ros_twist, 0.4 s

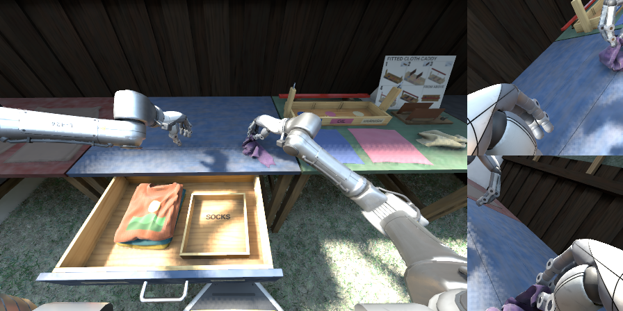R 677 -87 875, 30 33 -89, 68 59 44, 0, tips 19 51 131, 28 62 136, 6 60 135, -11 55 132. L 622 201 908, 10 -4 -99, -93 36 -10, 35, tips 14 -25 135, 25 -76 136, 6 -76 135, -12 -77 132. Base. Head 0 45. Camera 136 0 1301, 70 0 -71, 0 -100 0

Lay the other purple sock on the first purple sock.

right_twist: {linear: {x: 0.042, y: 0.036, z: 0.050}, angular: {x: -0.19, y: 0.19, z: 0.23}}
right_gripper: {position: 0.000}
right_thumb: {thumb_x: 0.000, thumb_y: 0.000, thumb_z: 0.000}
right_index: {index_x: 0.000, index_y: -0.002, index_z: -0.003}
right_middle: {middle_x: 0.001, middle_y: -0.003, middle_z: 0.000}
right_ring: {ring_x: 0.000, ring_y: -0.005, ring_z: 0.000}
left_twist: {linear: {x: 0.001, y: 0.001, z: -0.001}, angular: {x: 0.00, y: 0.00, z: 0.00}}
left_gripper: {position: 0.035}
left_thumb: {thumb_x: 0.000, thumb_y: 0.000, thumb_z: 0.000}
left_index: {index_x: 0.000, index_y: 0.000, index_z: 0.000}
left_middle: {middle_x: 0.000, middle_y: 0.000, middle_z: 0.000}
left_ring: {ring_x: 0.000, ring_y: 0.000, ring_z: 0.000}
cmd_vel: {linear: {x: 0.000, y: 0.000}, angular: {z: 0.000}}
head: {pan: 0.00, tilt: 0.00}
